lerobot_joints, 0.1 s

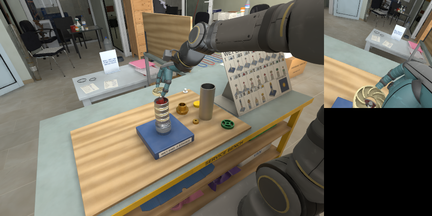R joints 12 -14 9 117 28 38 0, 462 65 1008, 8 42 -91, 98 -17 0, 30, tips 13 10 104, 12 68 105, 5 38 52. Torso joints 429. Base. Camera 7 295 1273, 74 -37 -56, -49 -87 -7
{"j1.pos": 11.7, "j2.pos": -13.8, "j3.pos": 9.0, "j4.pos": 117.3, "j5.pos": 27.9, "j6.pos": 37.8, "j7.pos": 0.0, "grip.pos": 38, "thumb_x.pos": 12.9, "thumb_y.pos": 9.7, "thumb_z.pos": 104.3, "index_x.pos": 12.3, "index_y.pos": 67.8, "index_z.pos": 105.1, "middle_x.pos": 5.1, "middle_y.pos": 37.7, "middle_z.pos": 52.5, "t1.pos": 429.3, "forward.pos": 0.0, "left.pos": 0.0, "turn_left.pos": 0.0}

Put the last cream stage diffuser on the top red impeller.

{"j1.pos": 10.9, "j2.pos": -13.1, "j3.pos": 8.4, "j4.pos": 120.4, "j5.pos": 29.8, "j6.pos": 34.4, "j7.pos": -2.6, "grip.pos": 19, "thumb_x.pos": 13.4, "thumb_y.pos": 21.2, "thumb_z.pos": 103.3, "index_x.pos": 13.2, "index_y.pos": 57.9, "index_z.pos": 104.2, "middle_x.pos": 5.1, "middle_y.pos": 37.7, "middle_z.pos": 52.4, "t1.pos": 429.3, "forward.pos": 0.0, "left.pos": 0.1, "turn_left.pos": 0.0}
